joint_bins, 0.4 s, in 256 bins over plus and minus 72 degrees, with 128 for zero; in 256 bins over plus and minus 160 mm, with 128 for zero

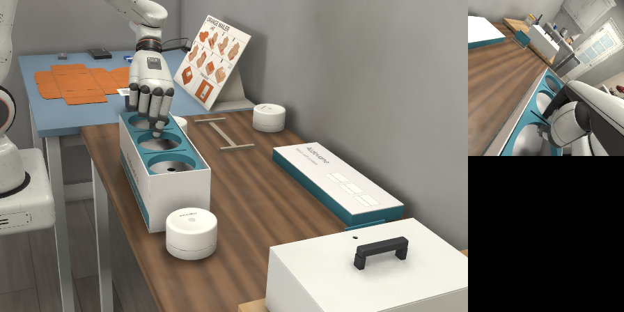R joints -27 12 113 -61 102 98, 456 72 140, -14 -3 -99, -7 -100 4, 1, tips 21 52 175, 23 83 178, 10 64 89, -15 61 80, -31 60 72. Torso joints 472. Base. Camera 119 -1203 655, 37 84 -41, 92 -38 5

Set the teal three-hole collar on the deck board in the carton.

128 133 131 131 119 136 0 128 128 128 128 128 128 128 128 128 128 128 128 128 128 128 128 128 128 128
